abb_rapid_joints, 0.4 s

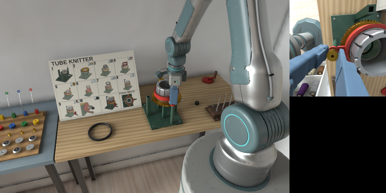R joints -25 20 131 1 29 118, 387 171 153, 0 1 -100, 100 -7 0, 23. Torso joints 187. Base. Camera -370 258 727, 80 4 -60, 4 -100 -3
MoveAbsJ [-25.3,20.1,130.9,1.1,28.8,118.4], vmax, fine, tool0;
g_MoveTo 23.2;
Set_torso [187.3];
Set_base [0.0,0.0,0.0];

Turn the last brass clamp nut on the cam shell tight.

MoveAbsJ [-24.5,19.6,131.6,0.3,29.1,163.0], vmax, fine, tool0;
g_MoveTo 0.0;
